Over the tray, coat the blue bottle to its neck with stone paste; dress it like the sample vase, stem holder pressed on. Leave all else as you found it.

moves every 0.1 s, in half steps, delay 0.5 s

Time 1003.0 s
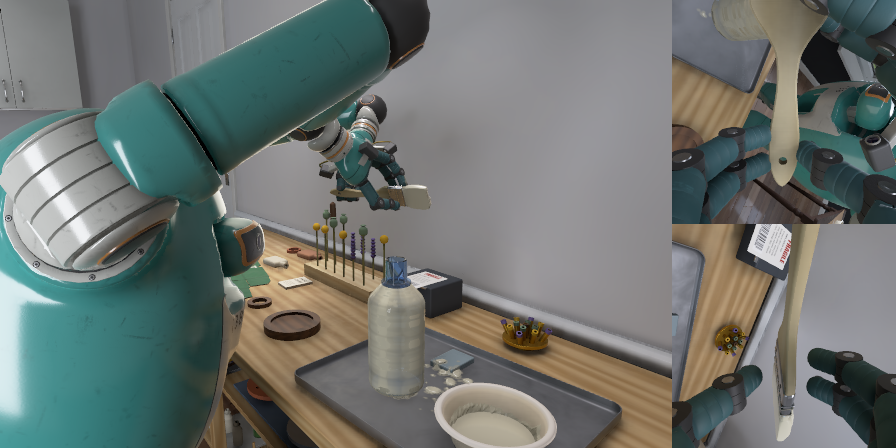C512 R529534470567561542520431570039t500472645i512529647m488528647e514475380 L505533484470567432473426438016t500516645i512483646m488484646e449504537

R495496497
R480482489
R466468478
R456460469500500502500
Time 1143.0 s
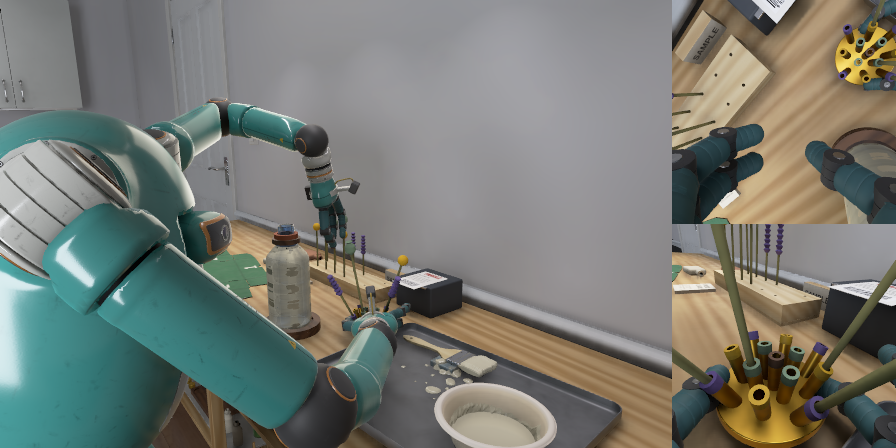C512 R519605489507522597599485496085t500450648i512576646m488529647e493575363 L500565520518597519473523407030t500524646i512477647m488477647e430494550

L517500594491510512500
L512504573494508509500
L507510549497506505500
L505510524
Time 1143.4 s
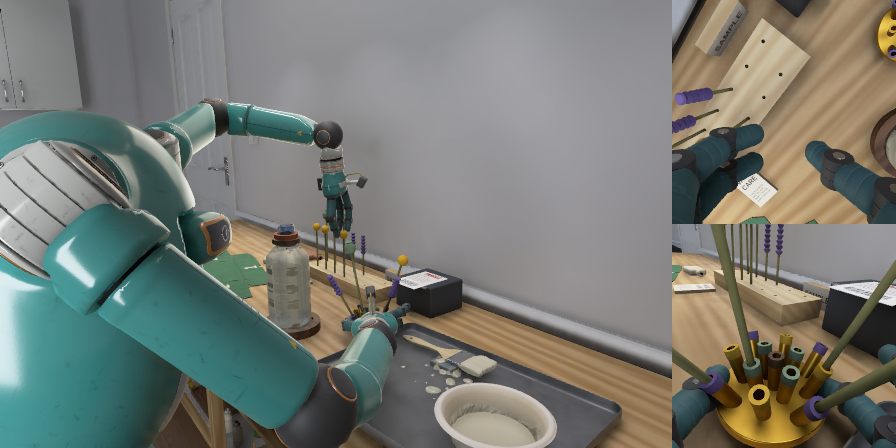C512 R519605489507522597599485496085t500450648i512576646m488529647e493575363 L504565542509599508463511408030t500524646i512477647m488477647e425494550

L502504509500500502500
L502500500500500500500
hold
hold
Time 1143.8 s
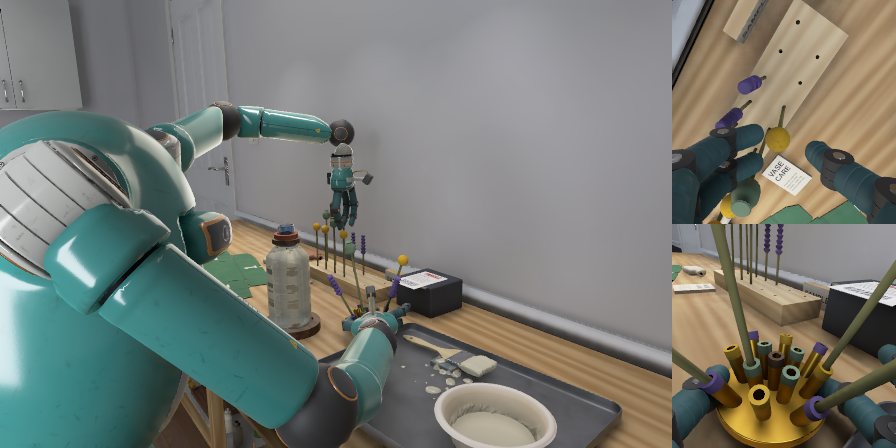C512 R519605489507522597599485496085t500450648i512576646m488529647e493575363 L506565559501600502456502410030t500524646i512477647m488477647e431496550

hold
L495514495498500500500
L492526490494502499500
L494532492
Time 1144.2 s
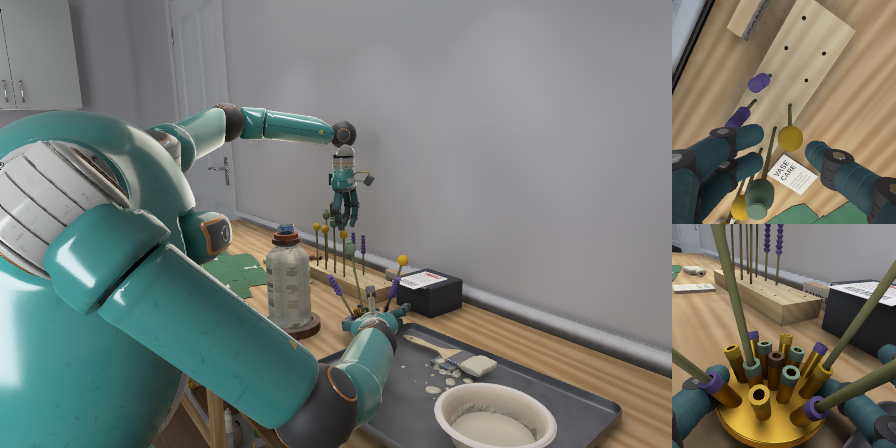C512 R519605489507522597599485496085t500450648i512576646m488529647e493575363 L507566561500600501456501410030t500524646i512477647m488477647e433497550

L499528498
L502518500
hold
hold
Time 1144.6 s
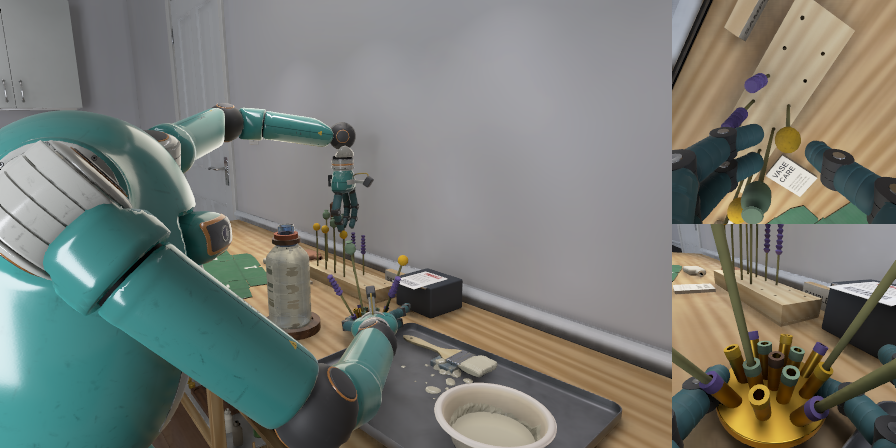C512 R519605489507522597599485496085t500450648i512576646m488529647e493575363 L506568560500600500456500410030t500524646i512477647m488477647e432497550

hold
Lt500495500i500506500m500505500
hold
Lt500495500i500506500m500505500
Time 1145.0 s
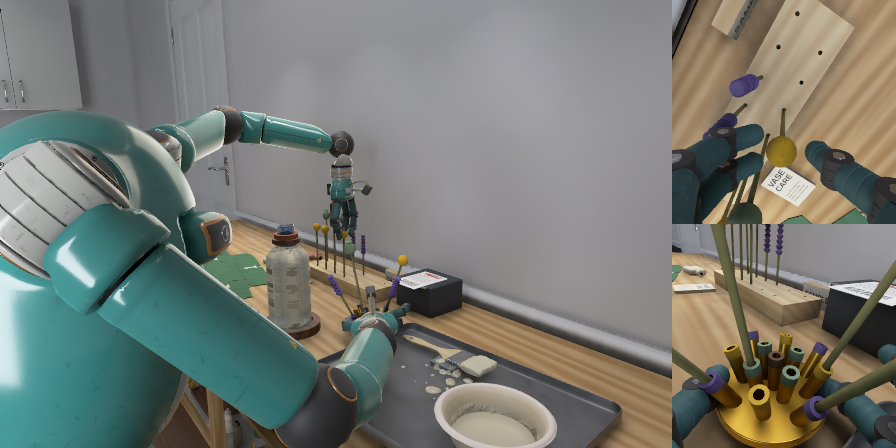C512 R519605489507522597599485496085t500450648i512576646m488529647e493575363 L505573559500600498455499411030t500524646i512477647m488477647e432499550

Lt500495500i500506500m500505500
Lt500495500i500506500m500505500
Lt500495500i500506500m500505500
Lt500499500i500501500m500501500
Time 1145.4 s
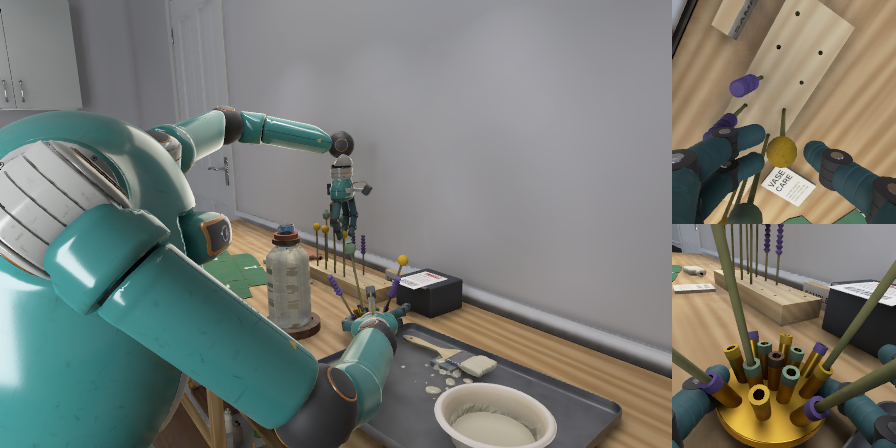C512 R519605489507522597599485496085t500450648i512576646m488529647e493575363 L505573559501600498455499411025t500522646i512480647m488479647e432499550

Lt500489495i500508496m500508497
Lt500479489i500516492m500516493
Lt500472484i500521489m500522489
Lt500474486m500521490
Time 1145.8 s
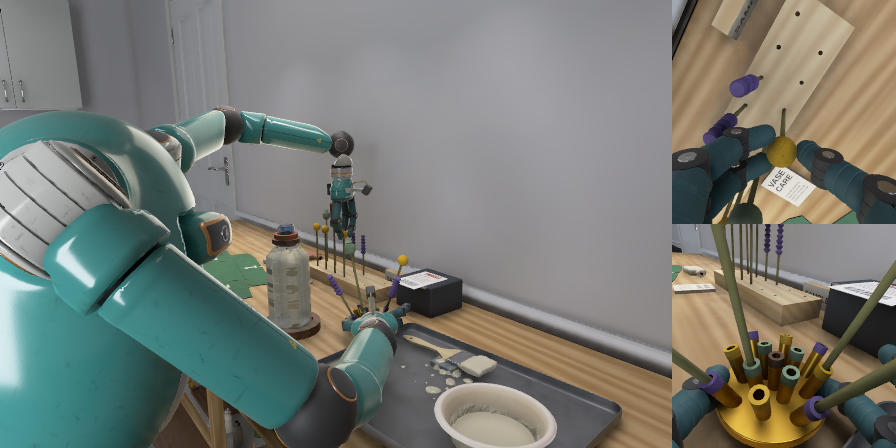C512 R519605489507522597599485496085t500450648i512576646m488529647e493575363 L505572559501600498455499411015t500517646i512486647m488484647e432499550

Li500520491m500521490
hold
hold
L500474500
